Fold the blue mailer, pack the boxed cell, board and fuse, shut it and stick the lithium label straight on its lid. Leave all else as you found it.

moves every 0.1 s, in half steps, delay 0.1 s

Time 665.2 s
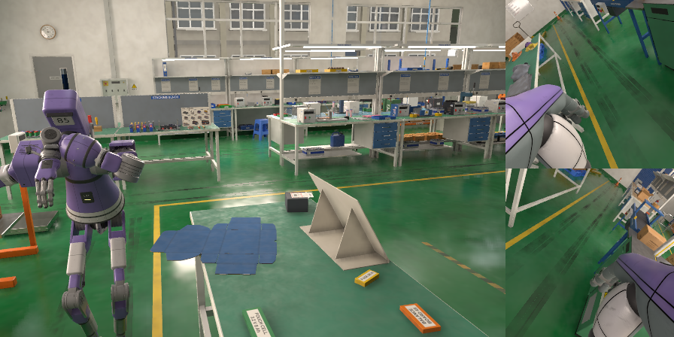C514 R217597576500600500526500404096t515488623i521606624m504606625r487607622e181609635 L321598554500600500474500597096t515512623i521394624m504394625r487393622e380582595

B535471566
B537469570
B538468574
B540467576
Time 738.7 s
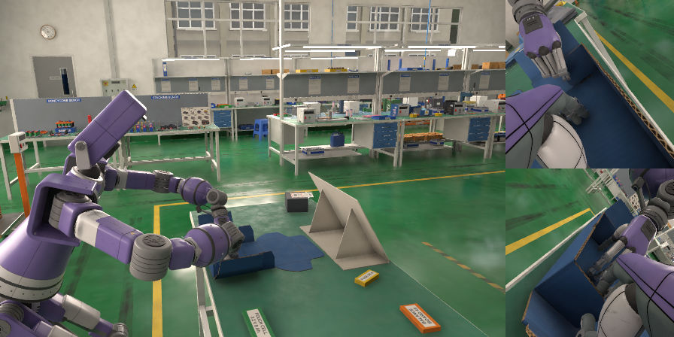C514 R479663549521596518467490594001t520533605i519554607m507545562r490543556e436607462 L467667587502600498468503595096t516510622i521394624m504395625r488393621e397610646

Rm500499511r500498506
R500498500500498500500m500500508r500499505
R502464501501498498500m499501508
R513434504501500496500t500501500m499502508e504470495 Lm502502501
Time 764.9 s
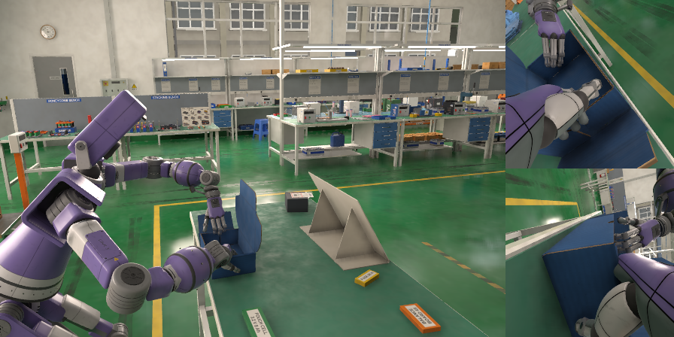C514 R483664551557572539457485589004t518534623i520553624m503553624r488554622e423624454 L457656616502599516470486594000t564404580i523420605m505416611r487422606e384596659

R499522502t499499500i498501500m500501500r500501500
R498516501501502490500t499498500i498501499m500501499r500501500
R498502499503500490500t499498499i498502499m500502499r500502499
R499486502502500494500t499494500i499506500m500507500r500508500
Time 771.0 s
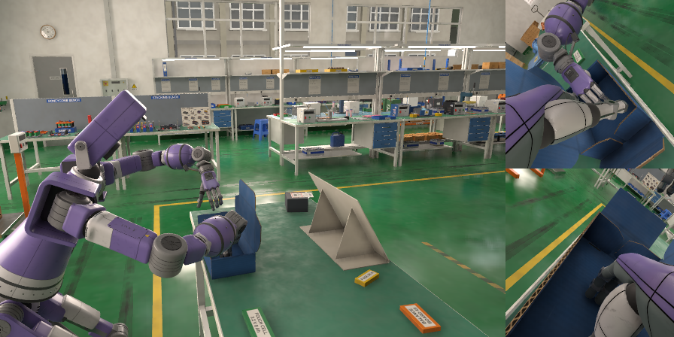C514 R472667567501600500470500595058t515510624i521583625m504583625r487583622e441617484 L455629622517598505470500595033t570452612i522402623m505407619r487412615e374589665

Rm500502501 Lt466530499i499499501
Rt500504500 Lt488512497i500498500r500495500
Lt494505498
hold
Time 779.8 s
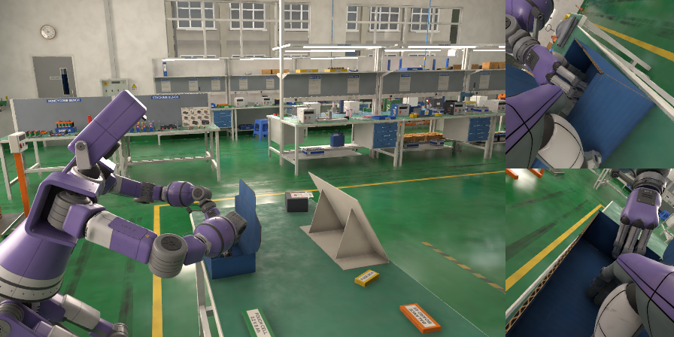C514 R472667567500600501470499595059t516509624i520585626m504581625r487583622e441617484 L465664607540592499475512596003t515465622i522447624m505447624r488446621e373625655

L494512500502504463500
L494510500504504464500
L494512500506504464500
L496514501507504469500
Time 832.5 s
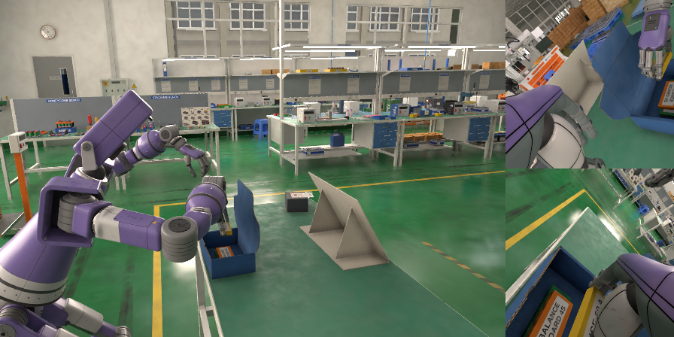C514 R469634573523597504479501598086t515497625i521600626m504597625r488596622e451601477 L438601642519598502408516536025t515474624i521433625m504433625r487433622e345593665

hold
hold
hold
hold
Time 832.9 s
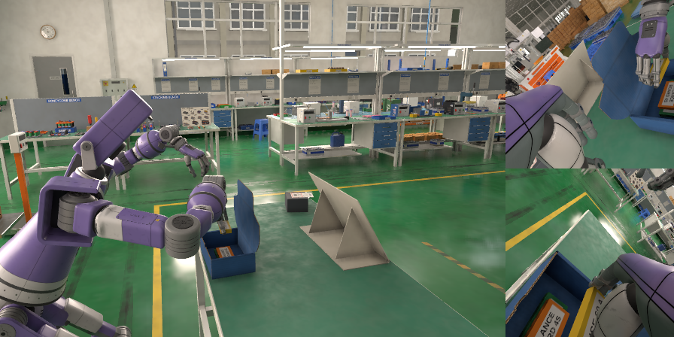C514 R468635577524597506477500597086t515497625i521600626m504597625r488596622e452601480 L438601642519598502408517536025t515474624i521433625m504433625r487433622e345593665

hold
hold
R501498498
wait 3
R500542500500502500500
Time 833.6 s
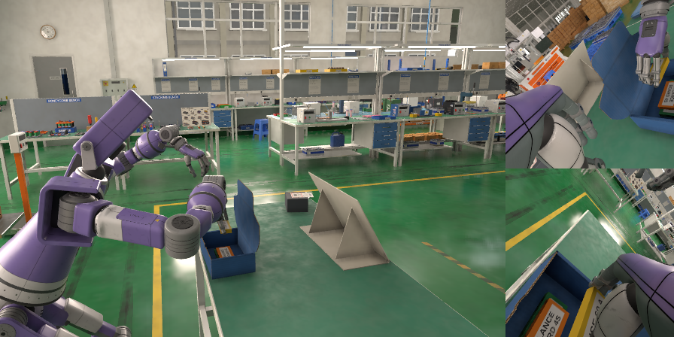C514 R468634577524597506477500597086t515497625i521600626m504597625r488596622e452601480 L438601642519598502408517536025t515474624i521433625m504433625r487433622e345593665

R499584502
R500602500
R500590500t499513501m500494501r500497501
R500566500e494524500
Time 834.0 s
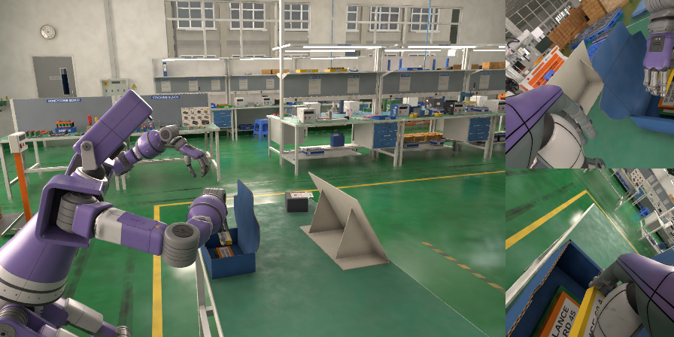C514 R468649577523597506478500598086t515497625i521600626m504597625r488596622e450608479 L438601642519598502408517536025t515474624i521433625m504433625r487433622e345593665

R500532500
R500516500
R500514500t499510501i500497501m500496500r500499500
R500508500t500503500i500499500m500499500
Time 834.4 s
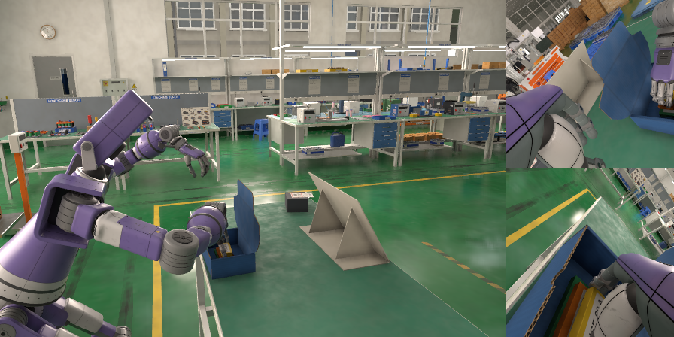C514 R468658577524597506478500598086t515497624i521600626m504597626r487596622e449612479 L438601642519598502408517536025t515474624i521433625m504433625r487433622e345593665

Rt500499500i500501500m500501500r500501500
Rt500499500m500502500r500501500
Rt500499500i500502499m500502500r500502500
Rt500499501m500503500r500503500
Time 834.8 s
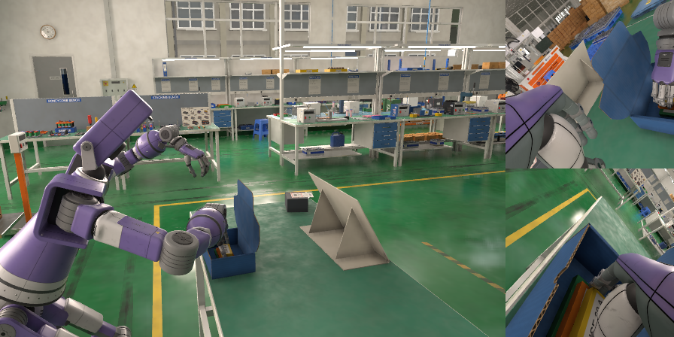C514 R468659577524597506478500598090t515494624i521601626m504598626r487597622e449613479 L438601642519598502408517536025t515474624i521433625m504433625r487433622e345593665

Rt500494499i500502499m500507500r500507500
Rt500494499i500505499r500507500
Ri501507498r500506499
Rm500502499
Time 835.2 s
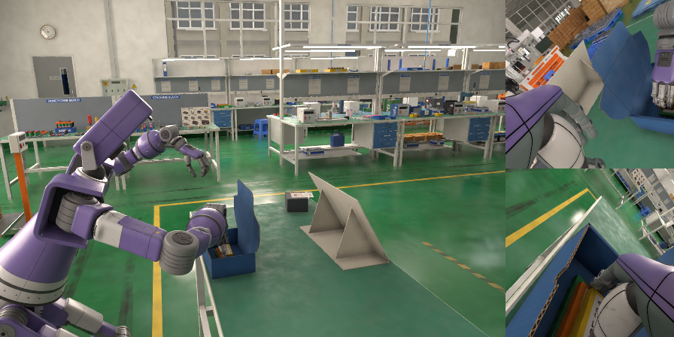C514 R468659577524597506478500598096t515489623i520601626m504604626r487604622e449612479 L438601642519598502408517536025t515474624i521433625m504433625r487433622e345593665

Rt500501500i500502499
Rt500501500
hold
hold
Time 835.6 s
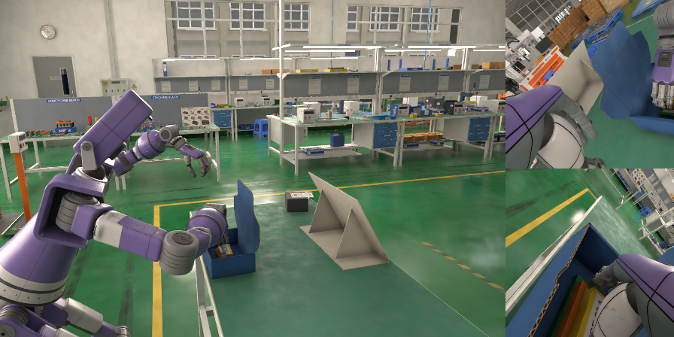C514 R468659577524597506478500598096t515488623i521606624m504606625r487607621e449612479 L438601642519598502408517536025t515474624i521433625m504433625r487433622e345593665

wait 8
R500496500 L500496500
R500484500e492506504 L500484500e506496500
R502468501e486500506 L500468500e509486499
R502456501e485486508 L500456500501500498500e509476497
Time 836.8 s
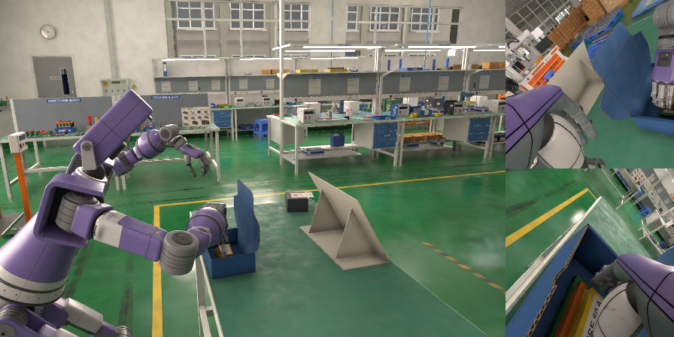C514 R468658577524597505478500598096t515488623i521606624m504606625r487607621e449613479 L438599642519598502408517536025t515474624i521433625m504433625r487433622e346593665

R500448500501500498500e487476507 L498446499e514472496
R500448500e489474507 L498446499e516470497
R500450500e489470507 L500450500e512468495
R500454500e489466507 L500454500e508466496
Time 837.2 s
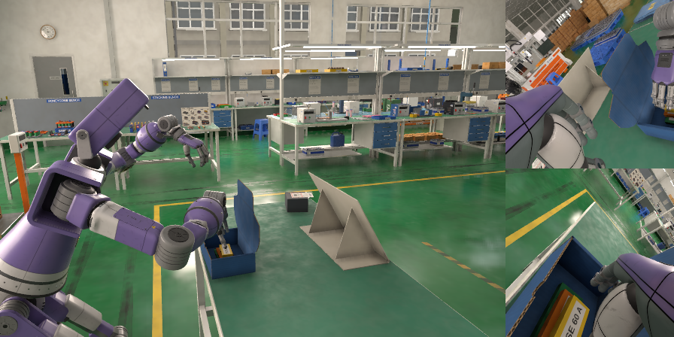C514 R469647577525597506478500598096t515488623i521606624m504606625r487607621e446608481 L438588642520598502409517536025t515474624i521433625m504433625r487433622e349587664

R500456500e490464505 L500456500e504464495
R500454500e489464507 L500456500e504462495
R500458500e487464507 L500460500e502464494
R500460500e486464506 L500458500e500464494
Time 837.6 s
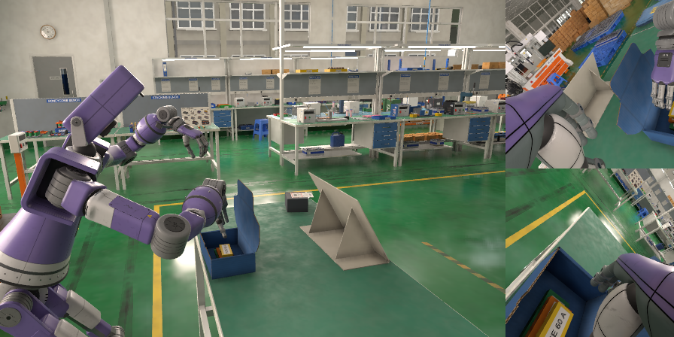C514 R469638577524597506478500598096t515488623i521606624m504606625r487607621e443601482 L438579642520598502409517536025t515474624i521433625m504433625r487433622e350579663

R500460500e483464507 L500458500e500462494
R497462501e481464509 L500462500e500464492
R498476499e476468509 L502476501e494468492
R498492499499500502500e479486508 L502492501499500502500e496480492
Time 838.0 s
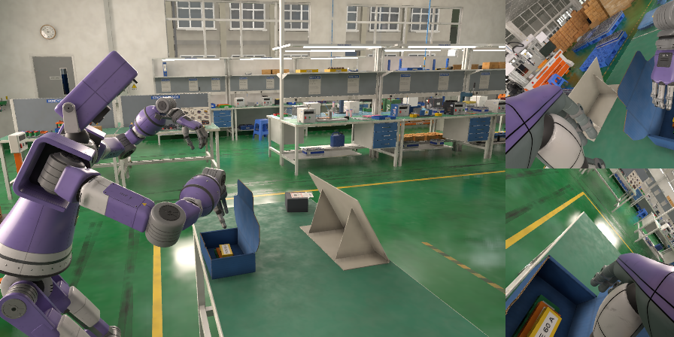C514 R469628577524597506478500598096t515488623i521606624m504606625r487607621e440593483 L438569642520598503408517536025t515474624i521433625m504433625r487433622e351571662

R498506499e487504507 L502504501e501498496
hold
L500496500
hold
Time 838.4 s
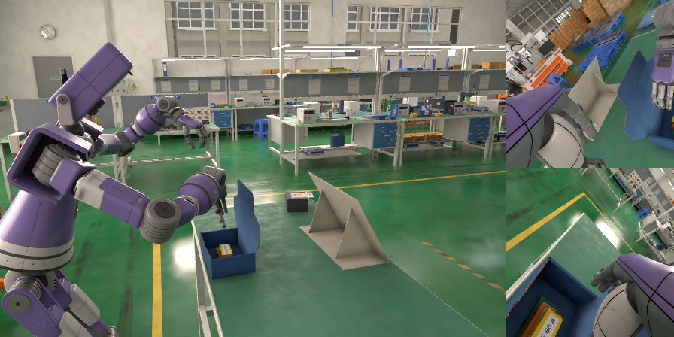C514 R468628577523597505478500598096t515488623i521606624m504606625r487607621e437592485 L438569642518598502408516536025t515474624i521433625m504433625r487433622e350569661

hold
hold
hold
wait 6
R507462492508522500500t500506501i500495501m500498500r500498500 L532528491501496490500t500501500i500498500m500498500r500498500
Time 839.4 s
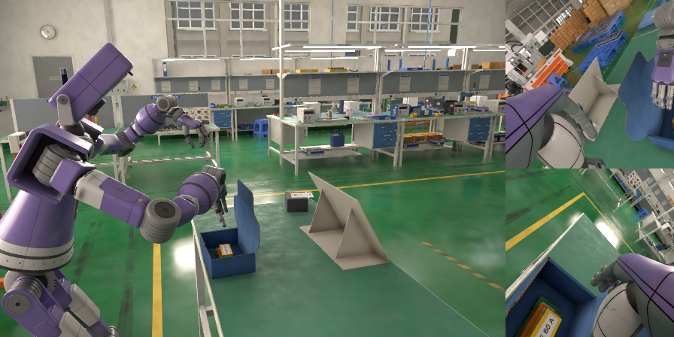C514 R468627577524597506478500598096t515488623i521606624m504606625r487607621e437592485 L438568642519598502408517536025t515474624i521433625m504433625r487433622e350569661

R513424485519544500500t500513501i500487501m500492500r500492500 L564556482500492481500t500507500i500493500m500492500r500492500
R516412482523550499500t500517501i500484501m500487500r500488500 L577568476499492477500t500513500i500488500m500487500r500488500
R515416484523550501500t500514500i500486500m500487500r500488500 L577568476501492475500t500516500i500484500m500484500r500487500
R514422488523550501500t500514500i500487500m500488500r500488500 L575570479501492475500t500515500i500485500m500485500r500486500
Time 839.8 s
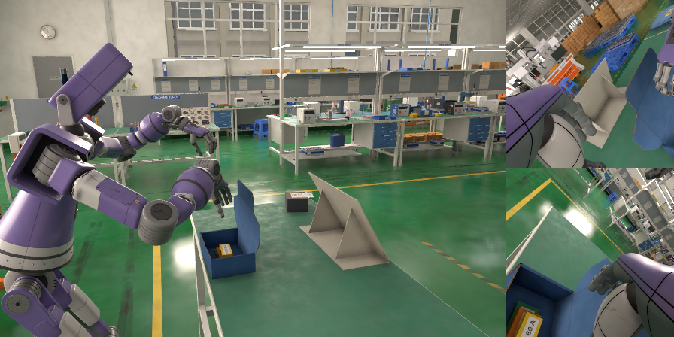C514 R471614575526596510504488599080t515500624i521593625m504598625r487599621e436591479 L450578639530595503409527532039t515480625i521426625m504426625r487426622e352576659

R516424490525552499500t500513500i500487500m500488500r500488500 L577572480499490475500t500510500r500489500
R519424493523550499500t500513500i500487500m500488500r500488500 L576570478500490473500
R523418499523550501500t500510500i500488500m500488500r500488500 L579572476502490473500
R527426506523550501500t500509500i500489500m500488500r500488500 L578570478501490475500
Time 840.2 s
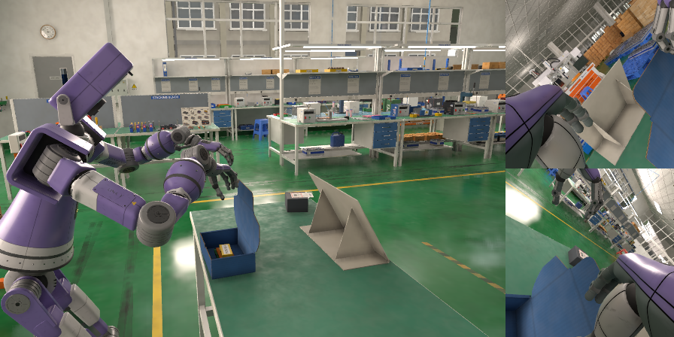C514 R475597572531594516540472587047t515517624i521576625m504582625r487583621e436591477 L467592634546589506414543526068t515495625i521411625m503411625r487411622e357589653

R534442513525552499500t500508500i500496500m500488500r500488500 L575568479501492477500
R544470514523552499500t500503500i500496500m500490500r500493500 L562558482500494479500
R553492512521548498500t500502500m500495500r500495500 L544542486500494485500
R547506510519540500500t500498500i501500500m500501500r500497500 L523522493500496492500
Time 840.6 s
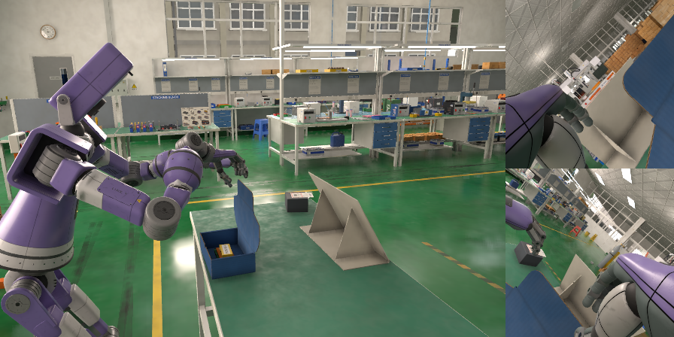C514 R482585574538591520569458559026t515527624i521567625m504567625r487569622e438591487 L483606630559580509421557522069t515495625i521411625m503411625r487410622e365601642

R537512507513528500500t500504499i500498499m500500499 L509506499
R520508504506514500500t500501500i500499500m500498500
R506504502t500502500m500499500
Rt501506499i500497500m500499500
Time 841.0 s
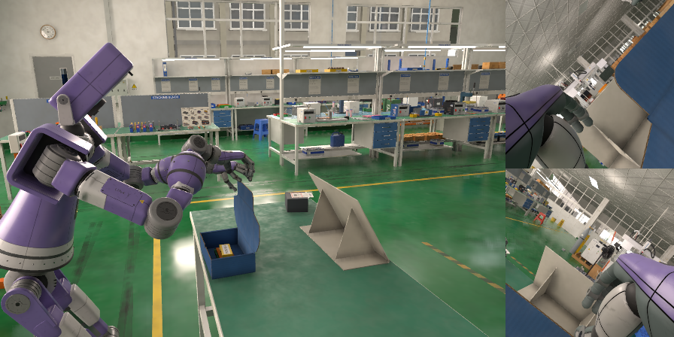C514 R491586576542589520580453538022t515528624i521565625m504566625r487566622e436593493 L486609629562578510422559520069t515495625i521411625m503411625r487410622e366604639

Rt500501500i500500501m500499500
R500504500t500502500i500499500
R502518501t499498501i500501500
R504534501
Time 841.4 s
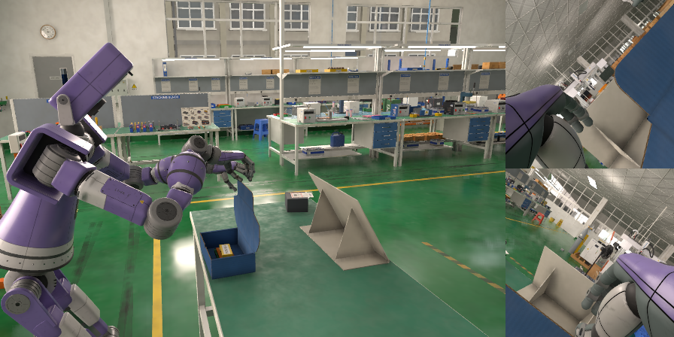C514 R491586576542588520580453538019t515531624i521564626m504565625r487566622e436594493 L486609629562578510422559521069t515495625i521411625m503411625r487410622e366604639

R502544501
R500544500t500499500
R500536500e493512489
R500524500t500503500i500498500m500498500r500497500
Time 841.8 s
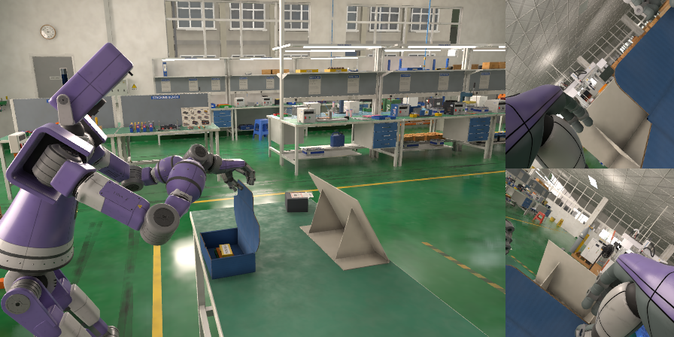C514 R491595576542588520580453538020t515529624i521564625m504564625r487566622e434598492 L486609629562578510422559521069t515495625i521411625m503411625r487410622e366604639

R500512500t500505500i500496500m500496500r500495500
Ri500496500m500496500r500495500
Rt500505500i500495500m500496500r500495500
Rt500504500i500495500m500496500r500495500
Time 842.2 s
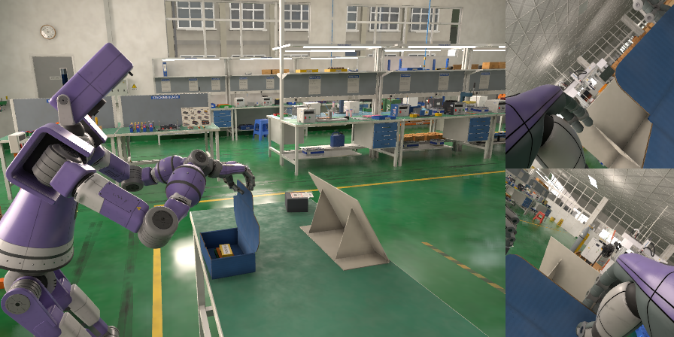C514 R491598576542588520580453538013t515533624i521561625m504561625r487561622e433599491 L486608629562578510422559521069t515495625i521411625m503411625r487410622e366604639

Rt500504500i500495500m500496500r500495500
Rt500504500i500494500m500495500r500495500
Rt500504500i500494500m500495500r500495500
Rt500499500i500499499m500495500r500496500
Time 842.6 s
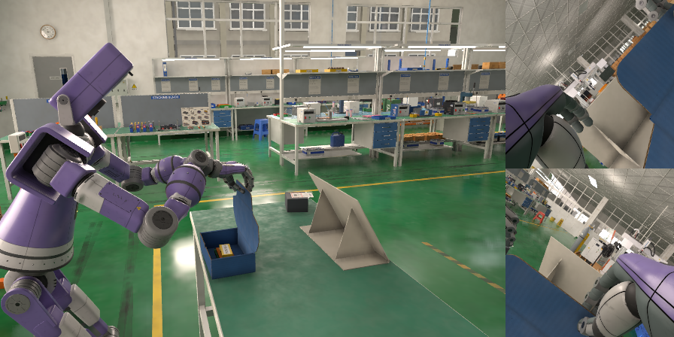C514 R491598576542588520580453538005t515537624i521557626m504557625r487556622e433599491 L486609629562578510422559521069t515495625i521411625m503411625r487410622e366604639

Rt500504498i500496498m500500499r500495500
Rt501513496i499492497m500499499
Rt502521492i499488496m500497498
R498500499501502498500t502522491i499487495m500495498r501495498
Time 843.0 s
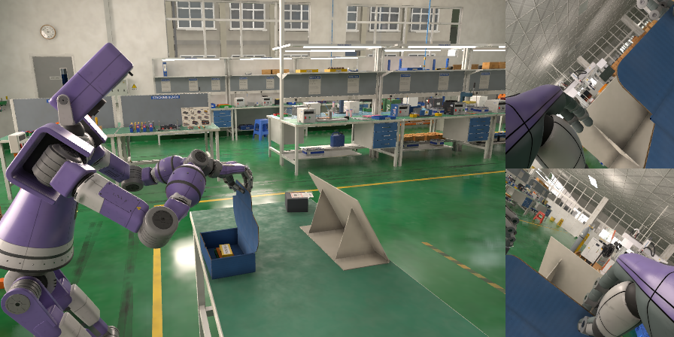C514 R491598576542588520580453538001t515538624i521554625m504553625r487551622e433599491 L486609629562578510422559521069t515495625i521411625m503411625r487410622e366604639

R491502495503502490500r501494497
R480506492508500481500i499487495
R468512488513500473500t502520492
R459522485516500467500
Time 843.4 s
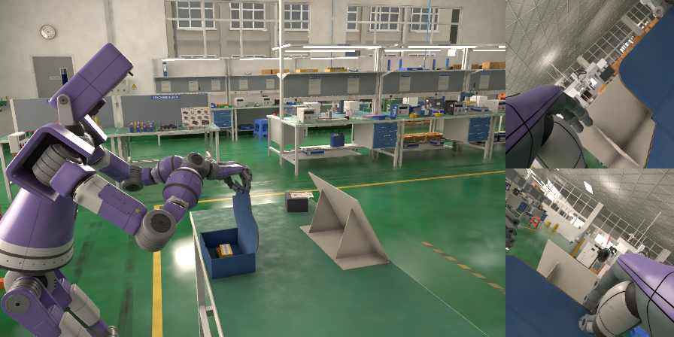C514 R489598576548585522576447537000t515540624i521554626m504553625r487550622e431602488 L486609629562578510422559521069t515495625i521411625m503411625r487410622e366604639

R457532484517500465500
R462542486517500465500
R469550490517502465500e430550468
R477558493517502465500e430546476
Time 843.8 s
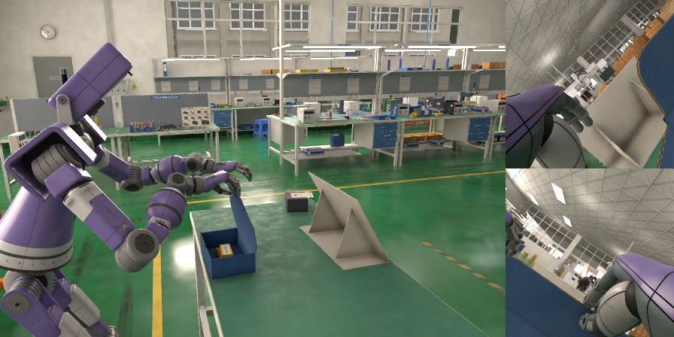C514 R481601573568566532560425528000t515542623i521555626m504554625r486552623e419613480 L486608629562578510422560521069t515495625i521411625m503411625r487410622e366604639

R487564496515500465500e433544487
R493566496515500467500i499484494r502493497e442538499
R499560497517500465500e458526508
R502556501517500465500t502519491i498487494r502494498e483512516
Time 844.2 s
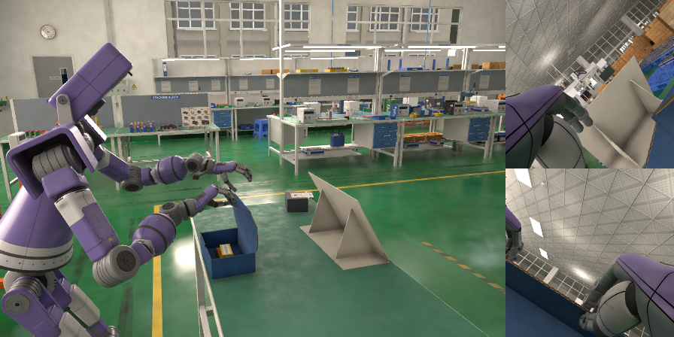C514 R477610571583541539537409518000t515542624i522555626m504555625r486553623e406622476 L486609629562578510422559521069t515495625i521411625m503411625r487410622e366604639

R508558502516500469500e503502524
R513552504511500478500t502516494i498491497m500496499r501496498
R510542503504498495500t501506498i500497499m500498499r500498499
R504532501496498513500t500501500i501501501m500499500r500499499
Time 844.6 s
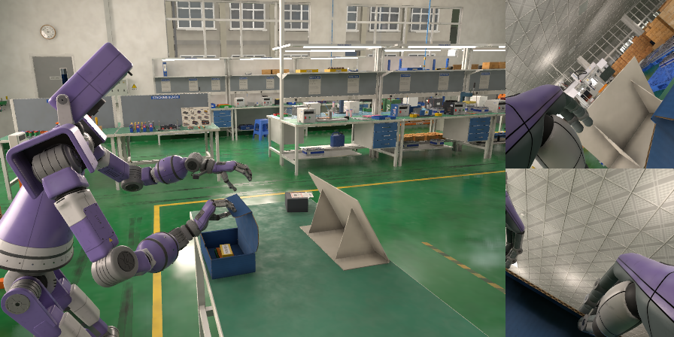C514 R478617572589517541515402508000t515539624i521554625m504555625r487554623e405623481 L486608629562578510422560521069t515495625i521411625m503411625r487410622e366604639

R504526501490498524500t501501499i501501500m500499499r500499499
R504522501489500528500t501502499i501501500m501498499r501499499
R506520502488500532500t501502499i501501499m501498498r501499499
R508518502486500531500t500497499i501506499m501500498r500505499
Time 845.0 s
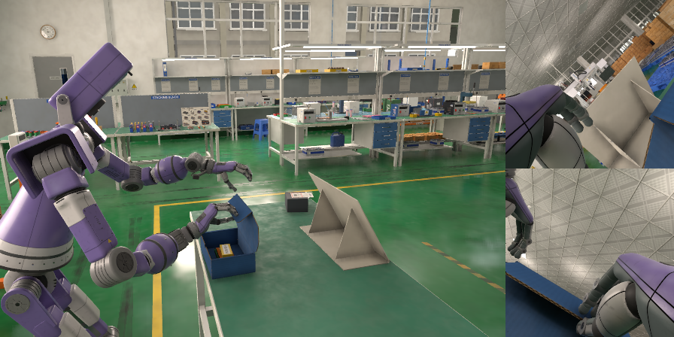C514 R478623572587528541525404513008t515536625i522556626m503561627r486558624e403623480 L486609629562578510422559521069t515495625i521411625m503411625r487410622e366604639

R508514500486500531500t500490500i500511499m500507498r500513498
R508514500486500531500t500488500i499512500m500511498r501510498
R508510502487500529500m500510498r501508499
R508508502488500524500
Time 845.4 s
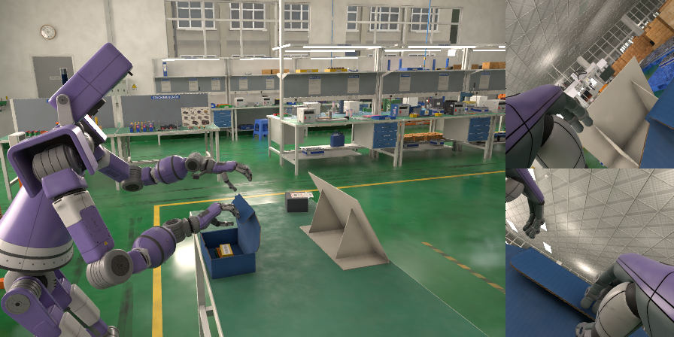C514 R479627572578551536546414522024t515529624i522566625m504569625r487567622e401624479 L486608629562578510422560521069t515495625i521411625m503411625r487410622e366604639

R504508501493498515500
R500502500497500510500m500499501
R485474493496502513500t500499500i499498499m500497501
R474444490492500520500m500496501
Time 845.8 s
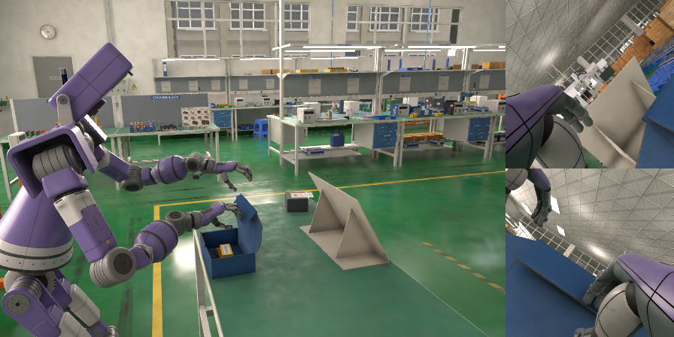C514 R480628572571561534555421527033t515525624i522572626m504574624r487571622e404623479 L486608629562578510422559521069t515495625i521411625m503411625r487410622e366604639

R475426492488500524500m500496501e548472494
R487424496488500524500m500497501e558466510
R494422500488500524500e558464522
R501424496489498522500t500496500i500504500m500504500r500503500
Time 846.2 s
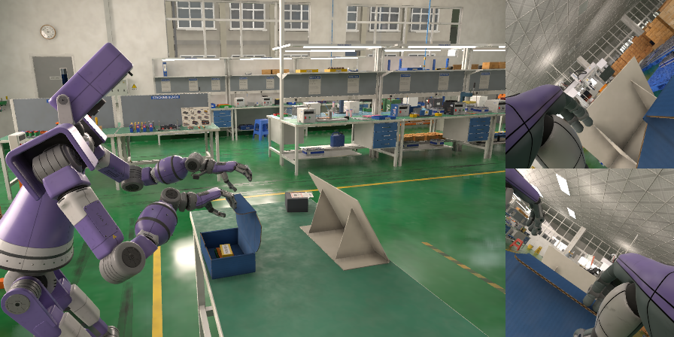C514 R474614570560575528568434532031t515524624i521569625m504570625r487571622e412618478 L486609629562578510422559521069t515495625i521411625m503411625r487410622e366604639

R531446476489492509500t500491501i500510501m500510500r500509500
R563474453490486497500t500486500i500514500m500515499r500513500
R580486439492484493500t500484500i500515500m500515500r500515500
R582486438492484491500
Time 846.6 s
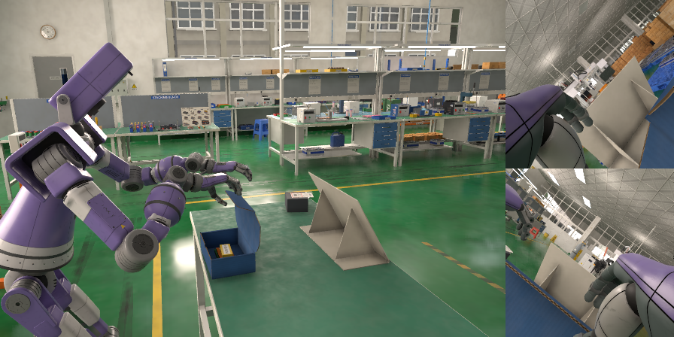C514 R480603565553581524570442541049t515515625i521579626m504579625r487579622e422609476 L486609629562578510422559520069t515495625i521411625m503411625r487410622e366604639

R581494441490484491500t500494500
R580502443490482491500
R581518448492482491500
R576534457494486492500e510464469
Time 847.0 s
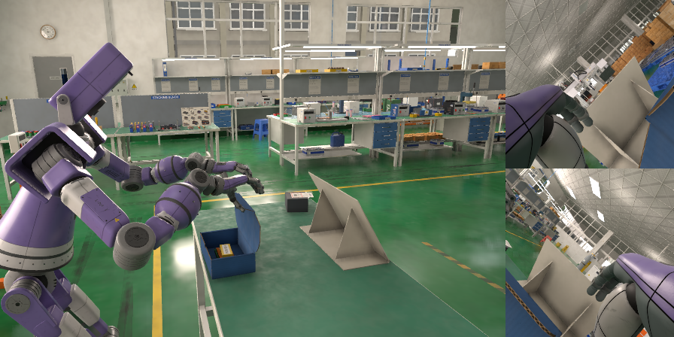C514 R498601552555580526560441554070t515504624i521589625m504589625r487589622e425599462 L486608629562578510422560521069t515495625i521411625m503411625r487410622e366604639

R565538468494490492500
R544528480495492494500
R523516488
hold
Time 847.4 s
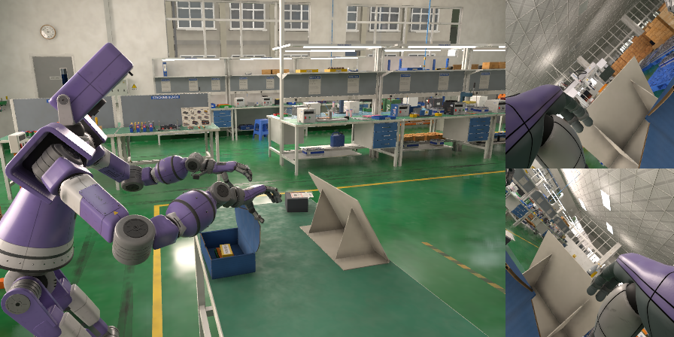C514 R512608545557578527552441561070t515504625i521589625m504589625r487589622e427592458 L486609629562578510422559521069t515495625i521411625m503411625r487410622e366604639

hold
hold
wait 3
R499500502
hold
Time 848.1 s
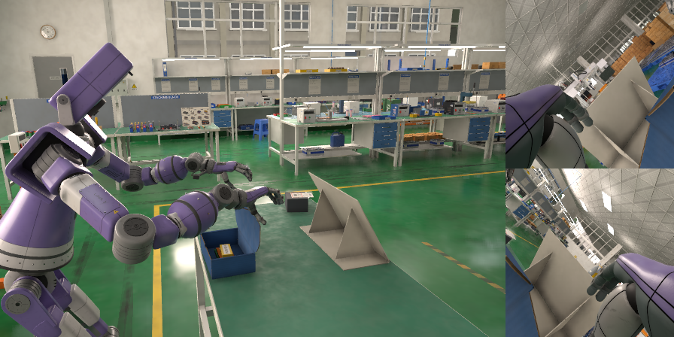C514 R513608544557578527552441561070t515504625i521589625m504589625r487589622e427592458 L486608629562578510422559521069t515495625i521411625m503411625r487410622e366604639

hold
hold
R500518500 L501518498
R501536503 L503536499
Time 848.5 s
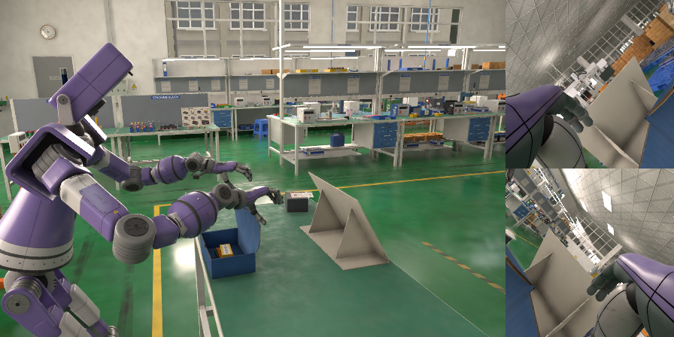C514 R513609545557578527552441561070t515504625i521589625m504589625r487589622e427592458 L486609629562578510422560521069t515495625i521411625m503411625r487410622e366604639

R501546503499500502500 L505546497501500503500
R501542504 L506542495
R498538512497502501500 L506538487
R496528520 L508528481
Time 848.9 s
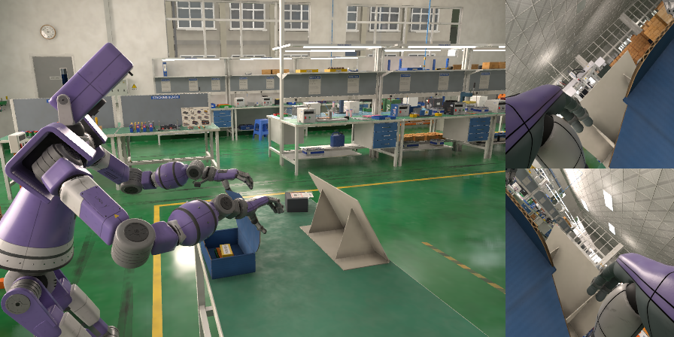C514 R513618546556578527553441562070t515504625i521589625m504589625r487589622e426596460 L487618628561578510422559521069t515496625i521411625m503411625r487410622e366606637

R494514519 L508514481
R494506513 L504504487
R487502507 L493500487
R480502502 L485502487t502499500
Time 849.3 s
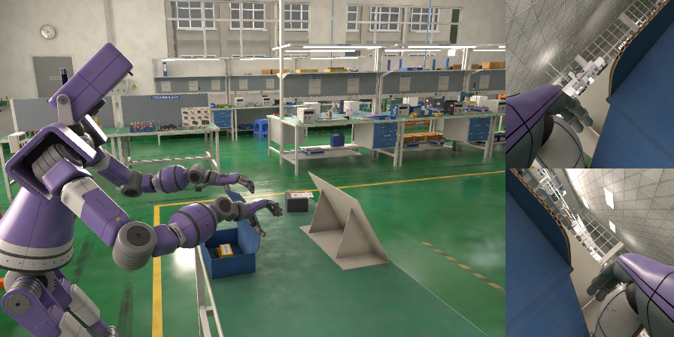C514 R512621549556579525553442562070t512503624i521589625m504589625r487589622e425599463 L488621625561578511422558521070t513496624i521411625m503411625r487410622e367609634

R478502504t504502500 L482502484
R477502507t505502500 L485502481t505498500
R476502511t507503501 L486502479t507498500
R473502513t510504501 L486502477t509496501
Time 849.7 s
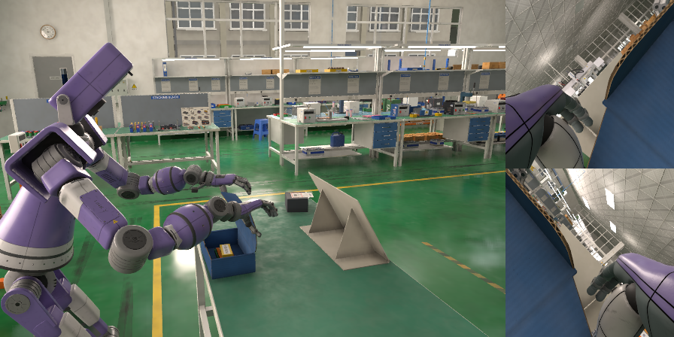C514 R508621549556579525553442562072t508502623i521589625m504589625r487589622e423601462 L485621623561578511422558522072t509498623i521411625m503411625r487410622e364610633

R466502515t512505501 L482502469t512495501
R461502519504498499500t515506502 L476502461497500497500t513495501
R458502520505498497500t516507502 L475502461497500497500t514494501
R461502517505500497500 L478502464497500497500t510495501
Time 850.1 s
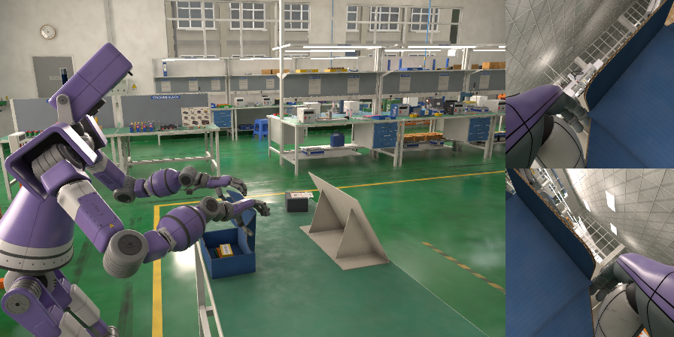C514 R501621551557578527551441563071t515503624i521589625m504589625r487589622e420604461 L480621617562578510422559522070t515496624i521411625m503411625r487410622e361614631

R464502522505500497500t507505500 L482502463497500495500
R466502527i501499500 L487502460499502496500
R470502530503500497500t501504500 L494502458499502496500t502496500
R472502531506498495500t497503500r500498500 L496504459500502494500t498497500r500502500
